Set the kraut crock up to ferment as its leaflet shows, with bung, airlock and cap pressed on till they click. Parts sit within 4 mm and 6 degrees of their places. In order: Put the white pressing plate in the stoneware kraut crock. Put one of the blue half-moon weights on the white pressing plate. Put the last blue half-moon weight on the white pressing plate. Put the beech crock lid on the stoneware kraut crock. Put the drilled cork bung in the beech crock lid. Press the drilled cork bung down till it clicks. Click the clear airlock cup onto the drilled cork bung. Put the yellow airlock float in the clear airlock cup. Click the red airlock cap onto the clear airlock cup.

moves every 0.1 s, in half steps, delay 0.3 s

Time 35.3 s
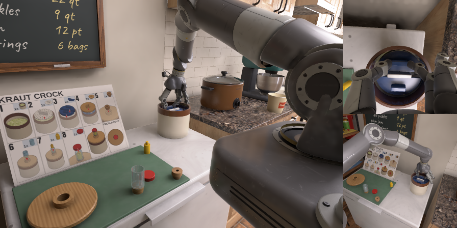C520 R503585517483596521574499567037t500468675i530602674m500529678r470601673e519481411

R499478499t500497500m500503500r500499500
R497456497t500492500i500506496m500508500r500502499e496480487
R495436489i500513491m500510499r500513491e492468477
R491432473500498500500m500507500r500514490
R479454443500492500500i500512491m500503500r500515488
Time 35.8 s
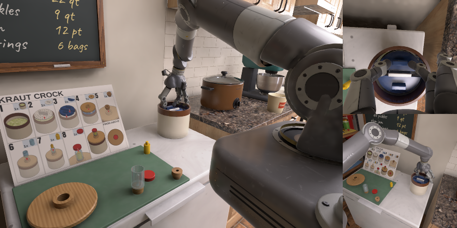C520 R502581516482596520574499567045t500464676i530603673m500533678r470602673e519479410

R465480411500486500500t500498500i500511491r500511491
R456496390500482500500r500508494
R452502380500482500500
R451506376499482501500i500503497
R449506374499482501500
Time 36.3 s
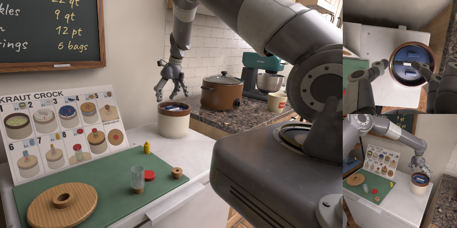C520 R496570501480596520569499572060t500458676i530621661m500541678r470622659e516465399

R449508374499482501500i500501499
R451510376500482500500
R449512377500480500500e499466438
R451514378499480501500
R449516377499482501500
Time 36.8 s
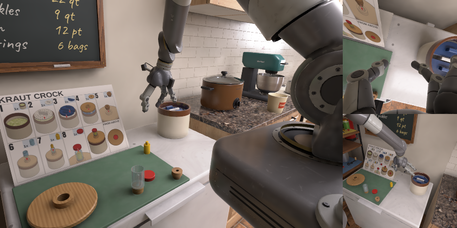C520 R482571466475595517556499583060t500458676i530625657m500541678r470625657e515447378

R449518377499482501500
R451518376499482501500
R451518378500482500500
R451518378500482500500
R449518377499480501500
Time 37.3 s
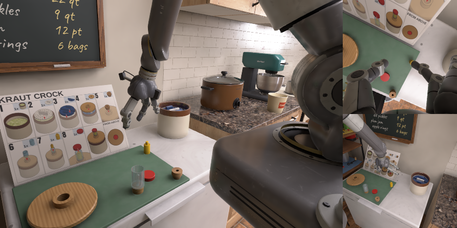C520 R468576432471595513540499592060t500458676i530625657m500541678r470624657e516439363

R452520377499480501500
R451520378500482503500
R449518377500482503500e487502460
R452520380499482501500
R453528396499484501500
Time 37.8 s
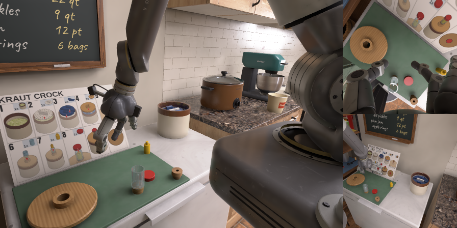C520 R454581397469595508522499597060t500458676i530625657m500541678r470624657e516435351

R457538422499488501500
R469542455499492501500
R481540483
R490522498
hold
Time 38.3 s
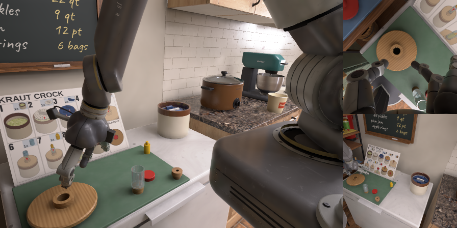C520 R442588371467594504509499600060t500457676i530625657m500541678r470624657e510439343

R500498500
hold
hold
hold
hold
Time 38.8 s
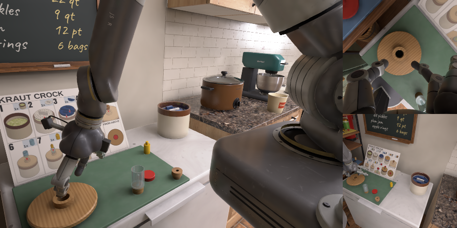C520 R439593368466594503508500600060t500457676i530625657m500541678r470624657e506442347

R489518500
R477538499
R473552501
R476554501501500501500
R483542502
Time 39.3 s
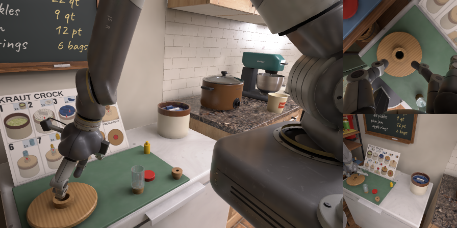C520 R439595368466594503508500600060t500457676i530625657m500541678r470624657e505443348

R490526504
R494510500
R497502500
hold
hold
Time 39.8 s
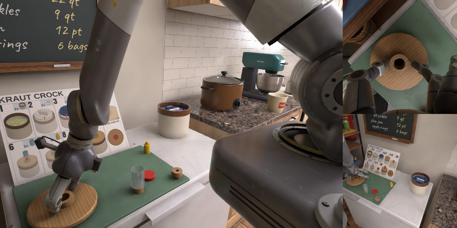C520 R433607369466594503508499600060t500458675i530625657m500541678r470624657e499453360

hold
Rt500504501m500495500
hold
Rt500505500m500495500
Rt500505500m500495500
Rt500506500m500495500
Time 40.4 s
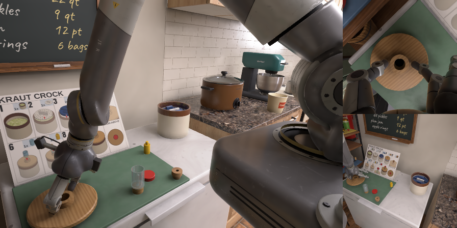C520 R433607369466594503507499600059t500458676i530625657m500540678r470624657e499453361

Rm500495500
Rt500505500m500500499
Rt500506500m500501500
Rt500503499m500495499
Rt500508498i500495504m500485497r500497502
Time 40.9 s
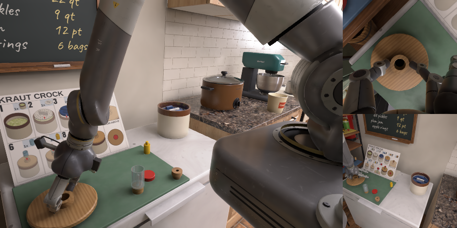C520 R433607369466594503508500600048t500463676i530625657m500534678r470624657e499453361

Rt500513497i500493506m500477494r500494505
R501502501t500515496i500492506m500476493r500493506
R501492501t500516496i500492506r500492506
R503472503i500492506m500477493r500492506
R507450513500504500500i500492505r500492506
R519434534500510500500i500492505r500492505
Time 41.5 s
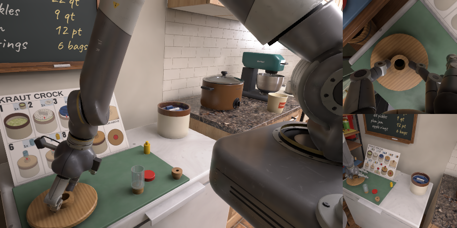C520 R433607369466594503508500600044t500464676i530617663m500532678r470619662e499453361

R534436562500516500500i500492505r500492505e530462453
R546448589500522500500i500492505r500494504
R552456605501526499500i500492505r500493504
R554458609501528499500i500491504r500495503
R555458605501528499500r500498501
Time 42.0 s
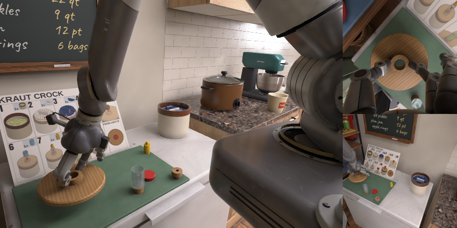C520 R438593379466594506517500599044t500464676i530605671m500532678r470606671e503445347

R555456608500530500500i500496502r500498500
R555456608500528500500
R555456608501528499500r500498501
R554458606501528499500r500495502
R554458606501528499500
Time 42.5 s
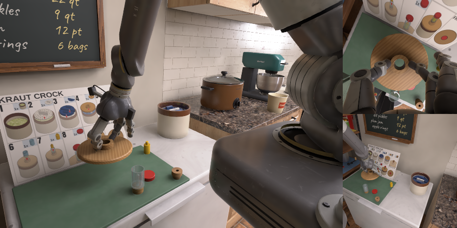C520 R453582409469594514543500590044t500464676i530595676m500532678r470600674e511439350

R554462609501528499500
R554464609500528500500e488514522
R555468610500528500500
R555470610501528499500
R557474612503530500500
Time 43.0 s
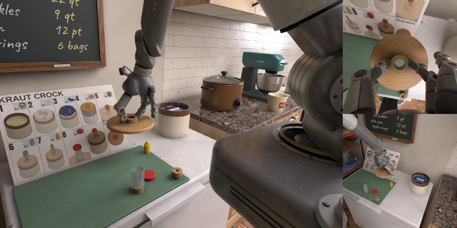C520 R468571439474594522565500576044t500464676i530595676m500532678r470594676e512439354

R555478610503530500500
R557480612501528499500
R557484612500528500500
R554488609501526501500
R551490600503524500500
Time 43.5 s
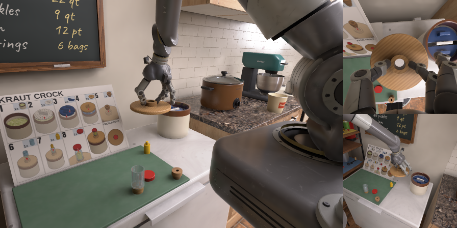C520 R484564470482594528584499555044t500464676i530595676m500532678r470594676e508446365

R542494582503520500500
R528496556503514500500
R516496532503508500500
R505496511
hold
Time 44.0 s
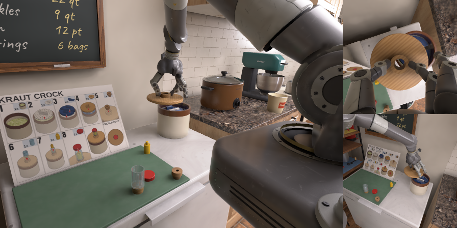C520 R497562497489594531594500535044t500465676i530595676m500532678r470594676e506458383

hold
hold
hold
hold
hold
R515504513
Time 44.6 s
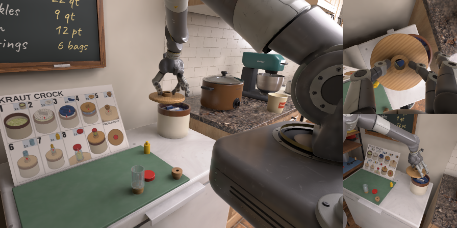C520 R499561500490594533595499533044t500464676i530595676m500532678r470594676e507460385

R532508528497502500500
R544514541e514526541
R543518542497500500500
R532526528
R517532515
R506534503
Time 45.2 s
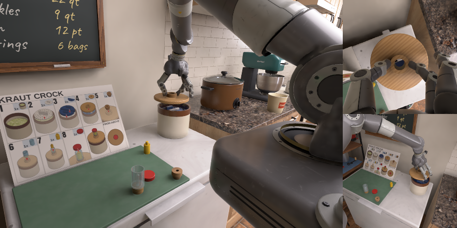C520 R506564506490595531595500532044t500465676i530595676m500532678r470594676e509463391

R500526500
R501520499
R501516499
R500510500
hold
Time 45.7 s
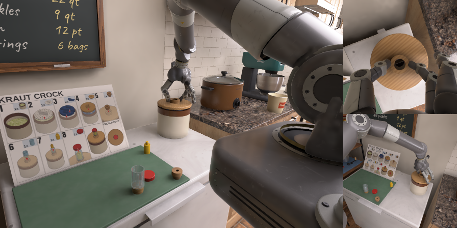C520 R509573509490595530595500532044t500464676i530595676m500532678r470594676e510469397

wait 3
Rt500508498m500488497
Rt500499500m500499500
R500500500t500498500m500501500
R499496499t500497500m500503500
R499478499t500497500m500504500
R500458494500498500500t500496500i500508496m500505500r500509496
R502450479500492500500t500498500i500517491r500519489
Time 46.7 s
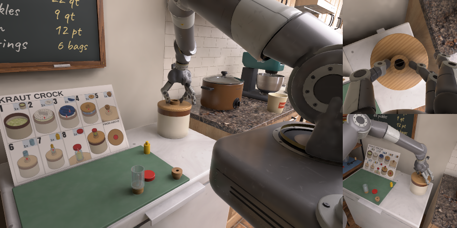C520 R509574509490595531595500532047t500463676i530595676m500533678r470594676e510470398

R505458456499486499500i500520488m500502500r500520489
R508486424496474498500i500519487r500518488
R510512394494464497500r500513490
R510524377496460496500i500509493r500508493e525434448
R512526370496458496500e531438448
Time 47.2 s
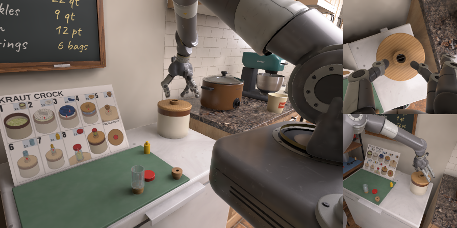C520 R509565504488595530593499537056t500460676i530610669m500539678r470610668e512461392

R510528369494456494500i500503497r500503498
R512530370494456494500
R510532369494456494500i500502498
R510532369494456494500i500504496
R509532370496456496500
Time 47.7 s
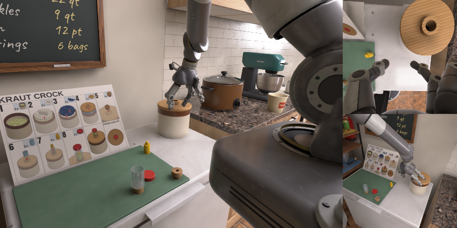C520 R512569475482596523575498566056t500460676i530623658m500539678r470623658e521443378

R510532372496456496500
R512532370497458494500
R510534374497458494500i500503497
R506540393497464494500
R501548417497472497500e497506514
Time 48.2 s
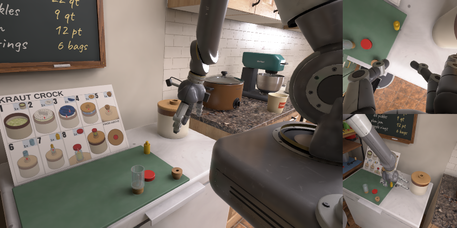C520 R515579435480597512536497593056t500460676i530622660m500539678r470625657e534432369

R496552452497482497500
R495546480499492499500i500503497
R497526494
hold
Ri500503497
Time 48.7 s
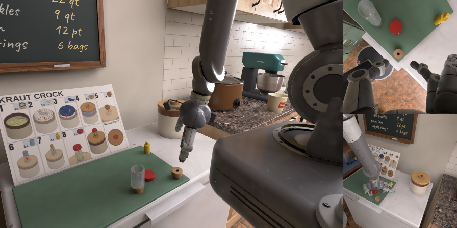C520 R516591409482598505506496600056t500460676i530621660m500539678r470625657e536431369

hold
hold
Ri500503497
R500500500
Ri500503497
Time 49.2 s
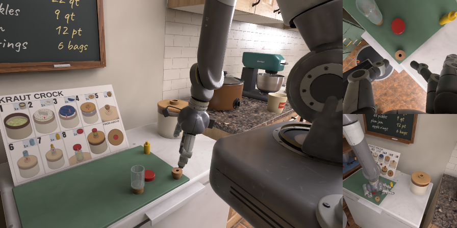C520 R515594408481598505505496600056t500460676i530619662m500539678r470625657e536433373

Ri500503497
hold
R500504500i500505496
R496520501
R490540504i500505496
R490552504i500505496e489536558
R490554504i500504496e468542544
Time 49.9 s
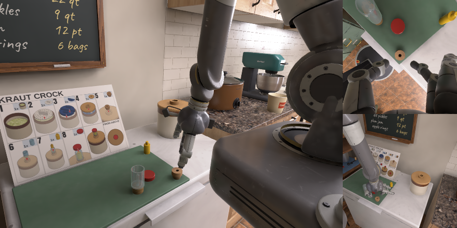C520 R515594408481598505506496600056t500460676i530616664m500539678r470625657e536433374

R491542503e460536524
R493528501i500504496
R496512501
hold
hold
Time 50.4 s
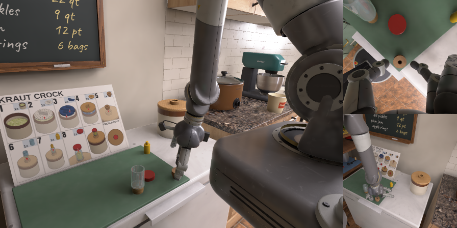C520 R513607409482598504505497600056t500460676i530621660m500539678r470625657e529443385

R501500499
hold
hold
Rt500503500i500503497m500496500
Rt500505500m500495500
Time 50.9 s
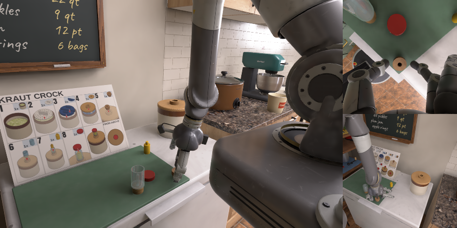C520 R512609409481598504505496600056t500460676i530621660m500539678r470625657e527444386

Rt500505500m500495500
Rt500505500m500495500
Rt500505500m500495500
Rt500505500m500495500
Rt500505500m500495500
Rt500505500m500495500
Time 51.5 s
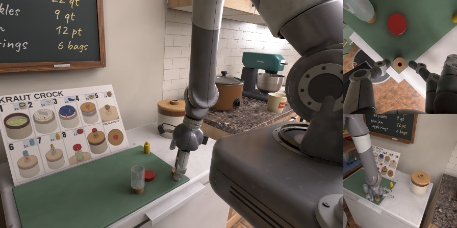C520 R512609409481598504505497600046t500464676i530620661m500533678r470625657e527444386

Rt500505500m500495500
Rt500502499m500495498
Rt500507498i500501499m500487496r500496503
Rt500513495i500497502m500479492r500493506
R500498500t500515495i500494505m500478492r500493506
R500480500t500515495i500494505r500492506
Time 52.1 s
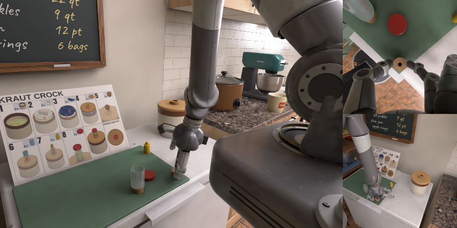C520 R512609409481598504505496600034t500470676i530620661m500528679r470625657e527444386

R500462503499502501500i500496503r500492506
R500454514499506501500i500496503r500492506e530466474
R498456527500508500500r500492505e500474456
R495458530500510500500r500492505e487480452
R496454537500514500500e487482454
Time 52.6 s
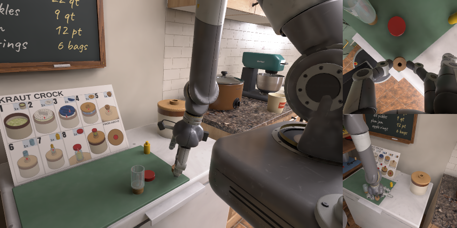C520 R512605409481598504506497600032t500471675i530612668m500526678r470614666e532441384

R496444562500524500500i500499501r500493504
R492436590499532499500
R489432602500536497500
R489428607501538499500r500497501
R492428607500538500500
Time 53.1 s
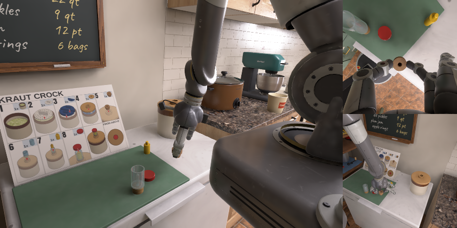C520 R511591420481598507520497598032t500471675i530609670m500526678r470604672e530435372

R492432610500540500500r500497501
R490440614501540499500r500496501
R491448616501540499500
R495456620501540499500
R497466624501540501500
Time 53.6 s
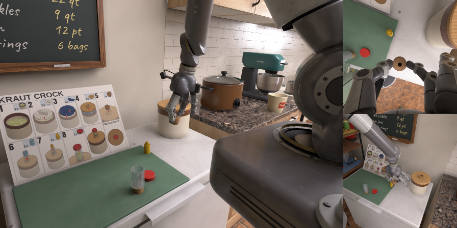C520 R509571449485598513554497584032t500471675i530608670m500526678r470598675e523437368

R500480627501540501500
R502490627503540500500
R503500622503538500500
R503508608503534500500
R505512581503524500500
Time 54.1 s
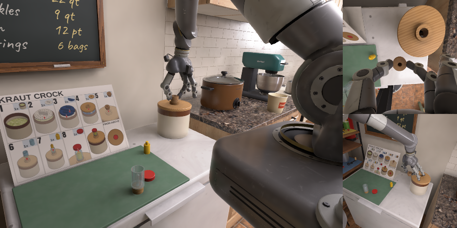C520 R508560483492598517582497557032t500471675i530608670m500526678r470594676e512452382

R503510552503514503500
R501504524503508503500
hold
hold
R500498500
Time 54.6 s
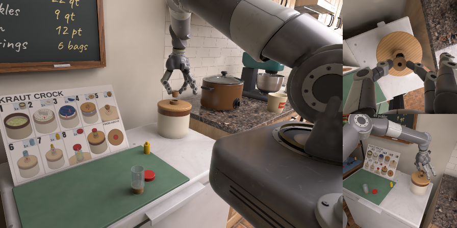C520 R508562509498598518594496533032t500471675i530608670m500526678r470594676e511471400

hold
hold
hold
R500514500
R501528501501500501500
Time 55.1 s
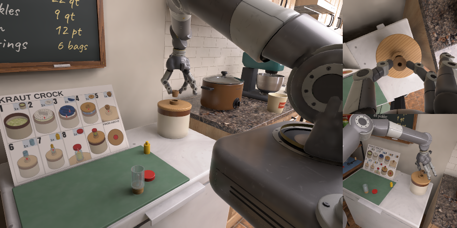C520 R509562510497598519595497531032t500471675i530608670m500526678r470594676e512472400

R501532501
R501528499
R501524499
R500522500
R500518500
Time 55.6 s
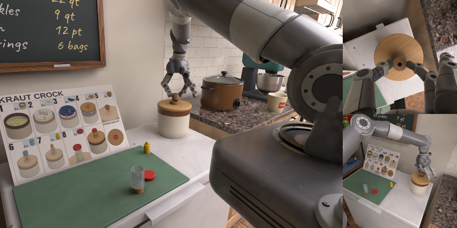C520 R509567510497598519595497531032t500471675i530608670m500526678r470594676e511473401

hold
R501508499
hold
hold
Rt500507498m500489497
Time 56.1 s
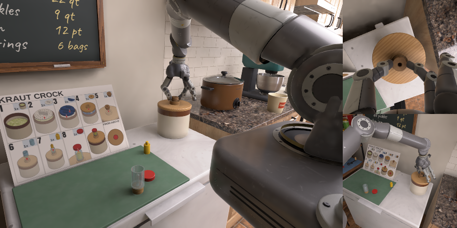C520 R509570510496598520595497531031t500471675i530608670m500526677r470594676e511474401

R501506499t500499500m500499500
Rt500499500m500501500
R500500500t500498500m500503500
R501482501t500497500m500503500
R506464503499500499500i500501499m500503500r500502499
R520466509489498497500
R534478515477498497500i500506496r500511495
R542492521475500497500t500499500i500511492m500501500r500519490
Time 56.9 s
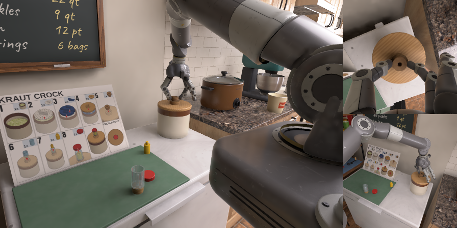C520 R509569510497598519595497531037t500468675i530608670m500529678r470594676e511474401

R536500518476500498500i500511492m500501500r500517490
R521512508484500498500m500501500r500516489
R508520503i500505495r500512491
R500522500i500505495m500501500r500509493
R500526500t500499501r500505496
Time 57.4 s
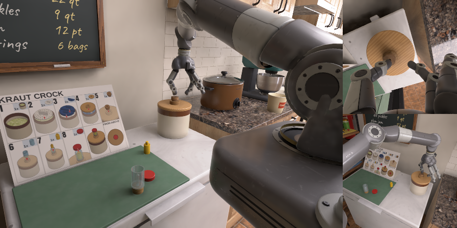C520 R517564513500600502595499532042t500466675i530617664m500531678r470611667e522482413

R501532501t500498501
R500536503t500497502
R500538503t500496502
Rt500495502
Rt500495503
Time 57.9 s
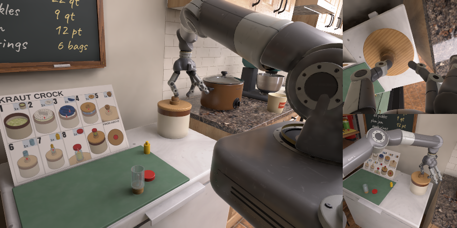C520 R518566513499600500595501532041t500468674i530624657m500532678r470624658e524485416

Rt500494503
hold
R501530501t500494503
hold
Rt500493503
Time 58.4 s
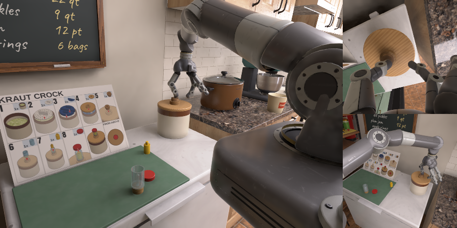C520 R518567513497600500594503533042t500467674i530624657m500532678r470624657e525485416

R499526501t500489503m500504500
R499508501
R499488499t500488503
R492466483503496494500t500489502r500501499
R488452462504490496500t500498500i500501500e463448458
R485468440504484499500t500504498
R482498426503480500500t500506498
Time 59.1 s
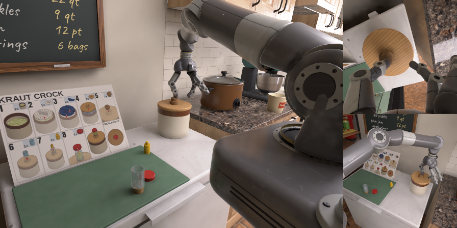C520 R518566513498600499595502532053t500460677i530624657m500536678r470624657e524485416

R480512415503476500500
R477512400506472500500
R475512389507470502500
R472516380506468503500
R472518375504468502500
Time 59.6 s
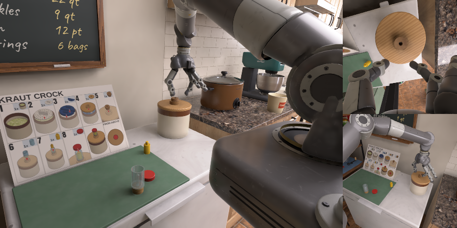C520 R513561497498600503588500547053t500460676i530625657m500536678r470625657e514467399

R472518372504466502500
R471518371504466504500
R469518372503466506500
R471518373501464504500e534452434
R471518373503464506500
